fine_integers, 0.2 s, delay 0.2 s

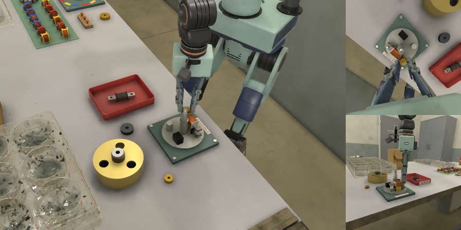R 473 92 89, 0 -1 -100, 58 -81 1, 21. Base. Camera 1084 451 755, -59 -39 -71, -59 80 5
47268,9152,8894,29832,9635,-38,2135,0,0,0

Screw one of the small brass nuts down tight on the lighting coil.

47268,9152,8794,31293,1492,-20,1300,3,-12,0
